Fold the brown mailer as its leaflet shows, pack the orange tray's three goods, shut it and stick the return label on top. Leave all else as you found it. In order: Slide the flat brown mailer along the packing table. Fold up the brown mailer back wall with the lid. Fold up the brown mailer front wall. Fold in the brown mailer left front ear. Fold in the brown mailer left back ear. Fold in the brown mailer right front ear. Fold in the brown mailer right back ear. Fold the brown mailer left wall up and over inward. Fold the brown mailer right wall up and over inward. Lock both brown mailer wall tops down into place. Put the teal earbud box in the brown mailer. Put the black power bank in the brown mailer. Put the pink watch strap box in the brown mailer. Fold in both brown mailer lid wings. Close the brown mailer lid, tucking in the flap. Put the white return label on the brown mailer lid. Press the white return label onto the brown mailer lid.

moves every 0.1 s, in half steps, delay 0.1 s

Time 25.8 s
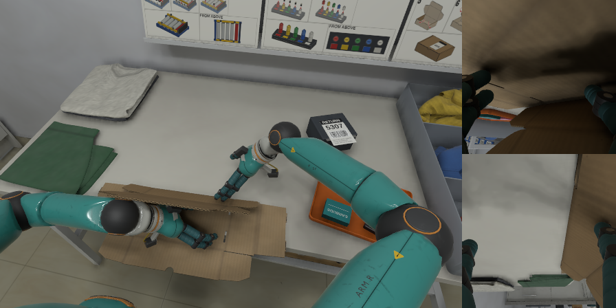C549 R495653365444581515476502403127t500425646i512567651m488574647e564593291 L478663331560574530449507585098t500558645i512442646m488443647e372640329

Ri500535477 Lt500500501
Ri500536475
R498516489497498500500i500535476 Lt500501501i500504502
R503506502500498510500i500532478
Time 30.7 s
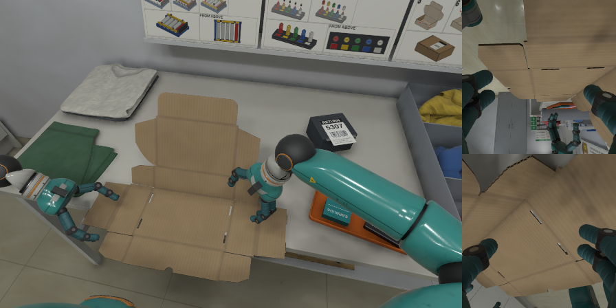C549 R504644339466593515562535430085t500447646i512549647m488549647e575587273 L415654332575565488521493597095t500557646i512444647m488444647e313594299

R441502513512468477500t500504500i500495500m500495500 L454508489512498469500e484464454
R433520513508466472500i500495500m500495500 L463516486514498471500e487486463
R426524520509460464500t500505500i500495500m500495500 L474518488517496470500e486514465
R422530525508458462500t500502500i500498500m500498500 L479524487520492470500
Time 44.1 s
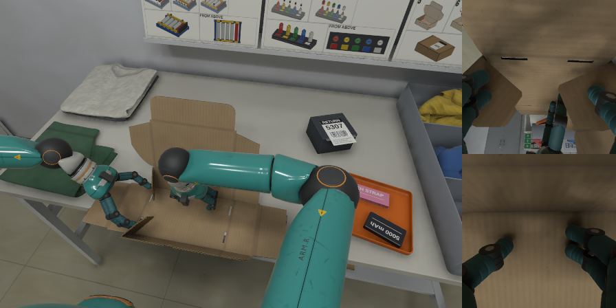C549 R473663349507598520599496484055t500464645i512535647m488536647e539594311 L437657342563576488520499598104t500561645i512440647m488440646e333585324

Rm500505501 L543512502t500502500i500498500m500496500
L528514508t500502500m500498500
L522512511503500500500i500498500
L513508509m500501500
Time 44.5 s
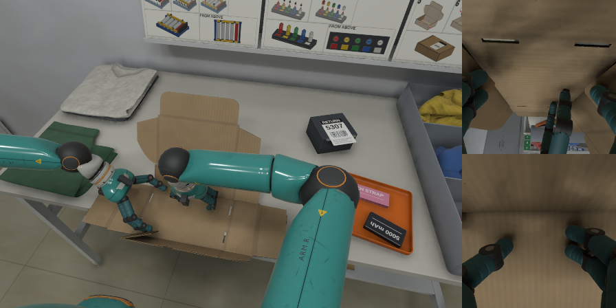C549 R473663349507598520599496484055t500464645i512535647m488536647e539594311 L446660342563577488520499598109t500564645i512439647m488437646e341587330

L507504508
hold
Rt500496501 Li500499499
Lt500499500
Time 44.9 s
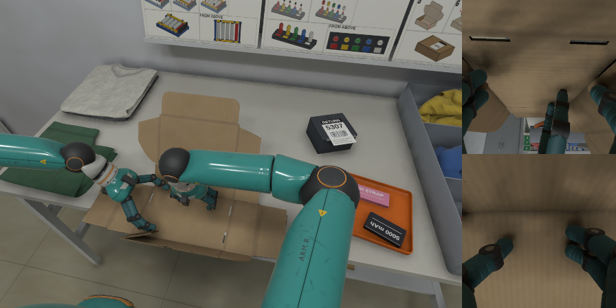C549 R473663349507598520599497484055t500464645i512535647m488536646e539594311 L447661343563577489520498598109t500564645i512438647m488438646e343588331

hold
Li500498500
hold
hold
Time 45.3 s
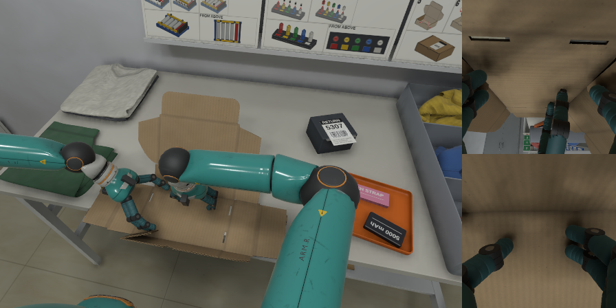C549 R473663349507598520599497484055t500464645i512535647m488536646e539594311 L447661343563577489520498598108t500563645i512438646m488438646e343588331

hold
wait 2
L496502502
L490500503
L472498507t500501501
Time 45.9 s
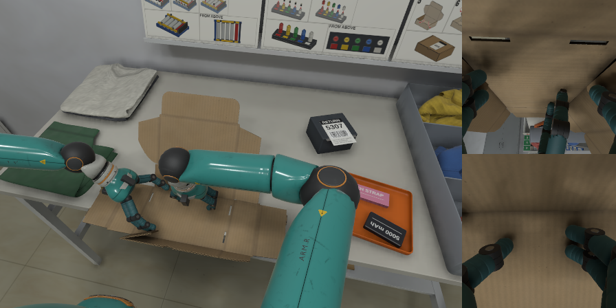C549 R473663349507598520599497484055t500464645i512535647m488536646e539594311 L447661343563577489520498598108t500563645i512438647m488438646e343588331

L452498512
L433496513
L421494517i500501500
L411494519
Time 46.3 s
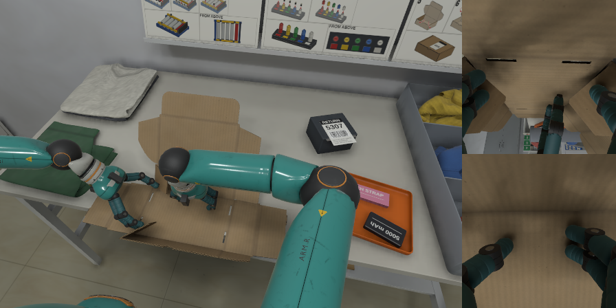C549 R473663349507598520599497484055t500464645i512535647m488536646e539594311 L437660345563577489520498598109t500564646i512437646m488438646e335587326

L413494518t500499499
L446496510
hold
Rm500504502
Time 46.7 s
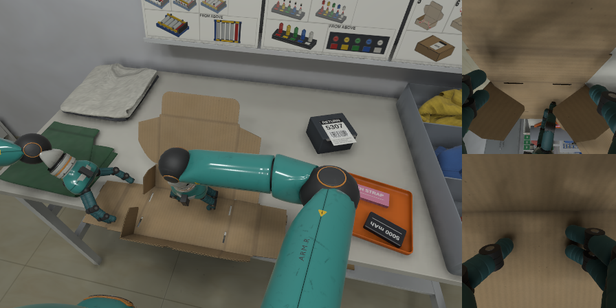C549 R473663349507598520599497484055t500464645i512535647m488536646e539594311 L420658348563577489519498598108t500563646i512438646m488438646e325585316

L502502504
hold
R504522495 L499492502502502501500t500499500m500501500
R505494496 L498452499513518509500t500496501i500504501m500504501
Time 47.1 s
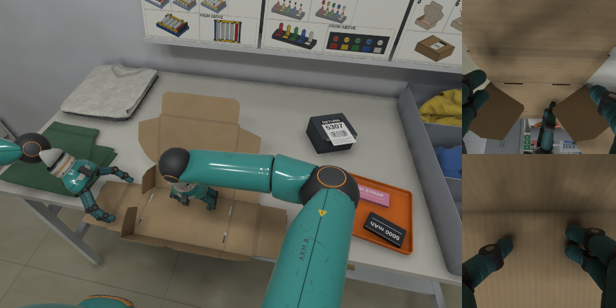C549 R473663349507598520599496484055t500464645i512535647m488536647e539594311 L420658348563577489520498598108t500563645i512438646m488438646e325585316

R504464498e504494501 L497414498527536517500t500497500i500504500m500504500e504452495
R502440501t500499500m500501500e506470499 L498414496532542521500t500497500i500501500m500501500
R502440497500502500500t500499500i500503500m500500499 L504436495532544521500t500493501i500505501m500506501
R508446496501510506500t500500499m500499498 L519458494532544521500t500499500i500503500m500503500
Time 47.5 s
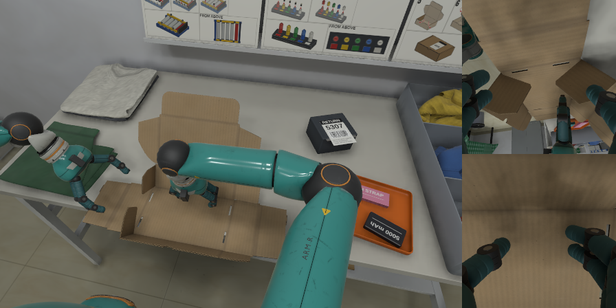C549 R474656348507598519599496484060t500460646i512535647m488539648e540591311 L419644348552585490541485590101t500559646i512441647m488442647e326578315

R521462488498518513500t500497499i500505500m500502499 L534480490532546521500t500498500i500504500m500505500
R541466478494532525500 L552484486532548521500t500499499i500503499m500504499
R552470469492544534500t500497500i500504500m500504500 L565486483532546521500t500498500i500504500m500504500
R559474464491552536500t500497500i500504500m500504500 L569490481530544520500t500497500i500504500m500505500
